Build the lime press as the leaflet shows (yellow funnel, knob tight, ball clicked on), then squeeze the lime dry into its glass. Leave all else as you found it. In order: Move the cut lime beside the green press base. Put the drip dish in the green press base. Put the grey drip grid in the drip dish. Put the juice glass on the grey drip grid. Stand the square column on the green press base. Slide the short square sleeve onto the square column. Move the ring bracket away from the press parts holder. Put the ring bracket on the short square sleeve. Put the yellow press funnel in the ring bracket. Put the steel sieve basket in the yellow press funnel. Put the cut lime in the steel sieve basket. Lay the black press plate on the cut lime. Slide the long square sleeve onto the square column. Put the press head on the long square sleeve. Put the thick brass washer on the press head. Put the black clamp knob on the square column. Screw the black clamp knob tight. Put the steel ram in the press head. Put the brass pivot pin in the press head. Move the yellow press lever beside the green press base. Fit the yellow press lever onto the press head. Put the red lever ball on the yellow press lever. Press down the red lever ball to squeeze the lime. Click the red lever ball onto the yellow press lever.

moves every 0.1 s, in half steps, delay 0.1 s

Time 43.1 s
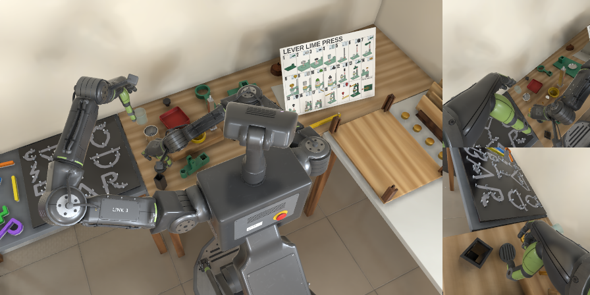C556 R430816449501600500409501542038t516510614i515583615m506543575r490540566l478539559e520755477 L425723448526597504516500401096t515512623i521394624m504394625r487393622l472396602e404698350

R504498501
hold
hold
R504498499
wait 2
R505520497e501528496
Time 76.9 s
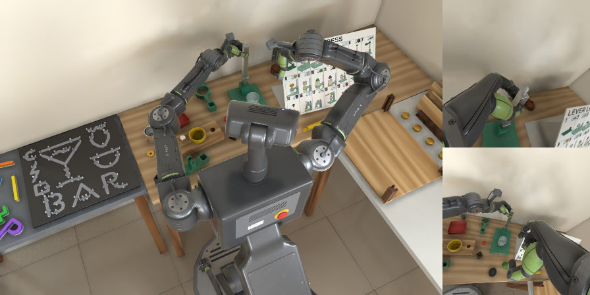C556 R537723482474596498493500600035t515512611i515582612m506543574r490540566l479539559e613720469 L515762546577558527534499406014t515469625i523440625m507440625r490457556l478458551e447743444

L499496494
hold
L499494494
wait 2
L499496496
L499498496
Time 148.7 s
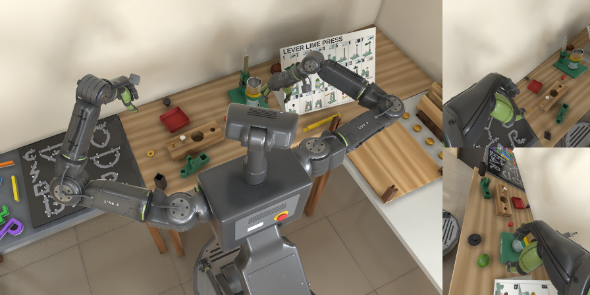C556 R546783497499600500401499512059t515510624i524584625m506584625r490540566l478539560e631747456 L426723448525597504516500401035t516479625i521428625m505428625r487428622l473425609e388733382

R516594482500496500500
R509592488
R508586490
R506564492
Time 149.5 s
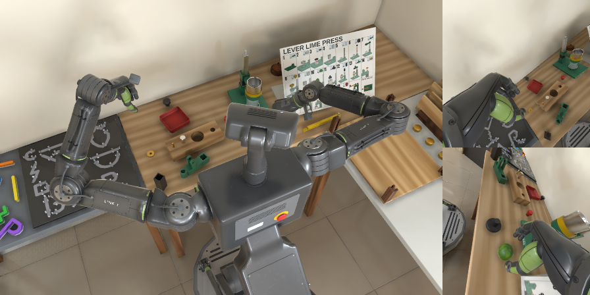C556 R551812492499600500400499510060t515510624i524584625m506584625r490540566l478539560e635748449 L426723448525597504516500401035t516479625i521428625m505428625r487428622l473425609e388733382

hold
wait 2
R496518501500500498500t500501500i500499500
R493538504t500508500i499496500m500496499r500500499l501500499
R495544503498500499500t500501500i500499500m500499500r499500500
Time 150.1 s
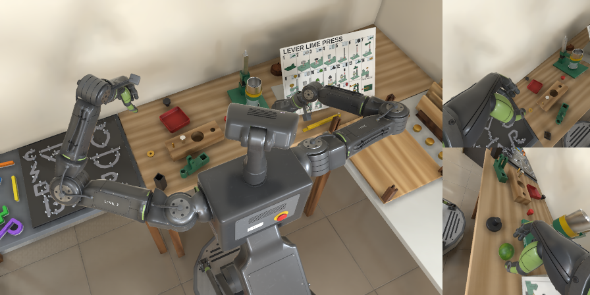C556 R550815493500600500400500510059t515510624i524584625m506584625r490540566l478539560e634749450 L426723448525597504516500401035t516479625i521428625m505428625r487428622l473425609e388733382

R498538500t501511499i500495500m500495499r500500499
R501528498t500497500i500501500m500501500r500500501
R501516498t500497500
R500506498i500502500
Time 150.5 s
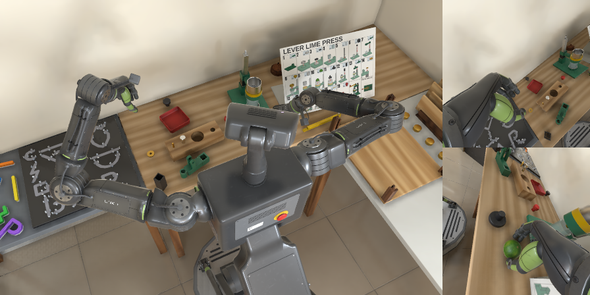C556 R550822493500600499400500510049t515516624i524580625m506581625r490540566l479539559e633751453 L426723448525597504516500401035t516479625i521428625m505428625r487428622l473425609e388733382

Rt500494500
hold
Rt500494500i500503500r500500499
Rt500495501
Ri500504501
Rt500504501i500496501m500495501
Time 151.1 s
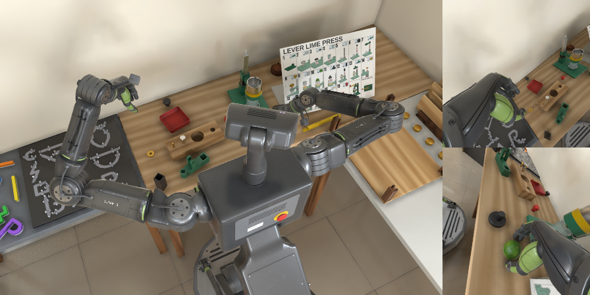C556 R550822493500600499400500510055t515512624i524581625m506583625r490540566l479539559e633751453 L426723448525597504516500401035t516479625i521428625m505428625r487428622l473425609e388733382

R503502497i500495500
R505498497
Rt500504500i500495500m500495500
Rt500504500i500495500m500494500
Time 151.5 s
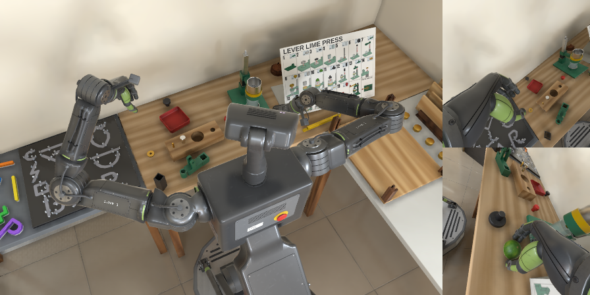C556 R550822493500600499400500510050t515514625i524578625m506578626r490540566l479539559e633751452 L426723448525597504516500401035t516479625i521428625m505428625r487428622l473425609e388733382

Rt500504500i500495500
R500498498t500505500i500494500m500494500
Rt500505500i500494500m501494500
Rt500502499i500499499m501499499
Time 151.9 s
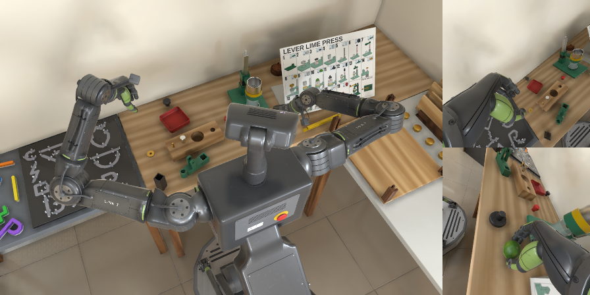C556 R550822493500600499400500510041t515517625i524572626m506572626r490540566l479539559e633751452 L426723448525597504516500401035t516479625i521428625m505428625r487428622l473425609e388733382

Rt500510498i500497499m500497498r500500499
Rt501518496i499494498m499494497r500500497l500500498
Rt502522495i499490498m499490497
Rr500500497l501500497
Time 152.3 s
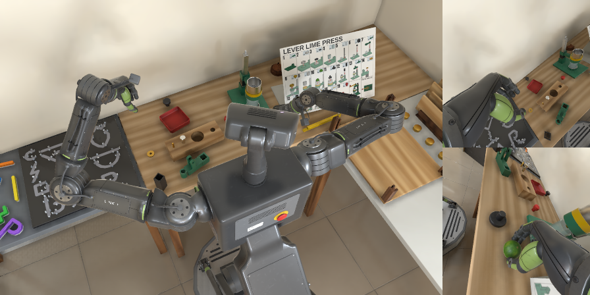C556 R550822493500600499400500510037t515519624i524572625m506571625r490540564l479539558e633751452 L426723448525597504516500401035t516479625i521428625m505428625r487428622l473425609e388733382

Ri499489498m500489497r500500497
Rr500500497l501501498
Rr500500497l500500498
hold
Rt501520496r500501497l500500498
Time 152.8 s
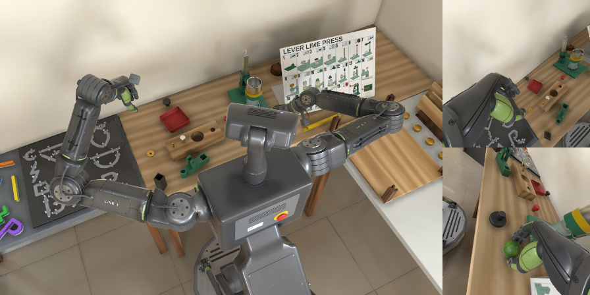C556 R550822493500600499400500510036t515520624i524571625m506570625r491540560l479540554e633751452 L426723448525597504516500401035t516479625i521428625m505428625r487428622l473425609e388733382

hold
hold
R500496498r499501498l500501498
hold
R500494500
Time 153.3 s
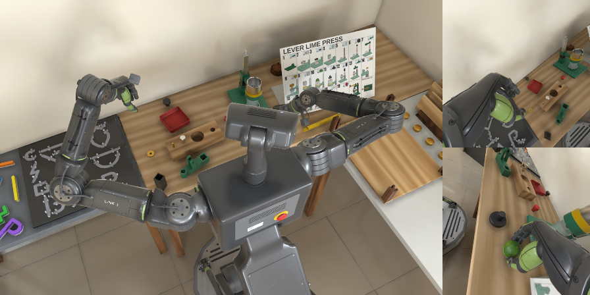C556 R550822493500600499400500510036t515520624i524571625m506570625r490541557l479540552e633751452 L426723448525597504516500401035t516479625i521428625m505428625r487428622l473425609e388733382

R500492500r500502499l500501499
R500490498
R500488498
R500482500
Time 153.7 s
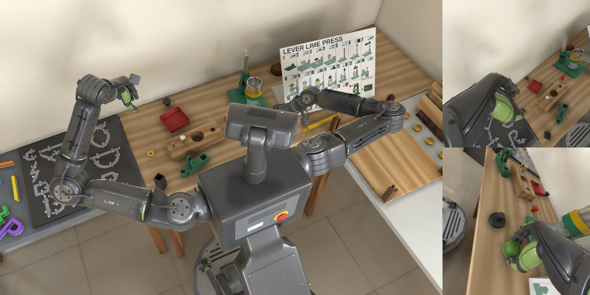C556 R550821493500600499400500510036t515520624i524571625m506570625r490543556l478542551e633751452 L426723448525597504516500401035t516479625i521428625m505428625r487428622l473425609e388733382

R501478498
R501486498
R500494498
hold
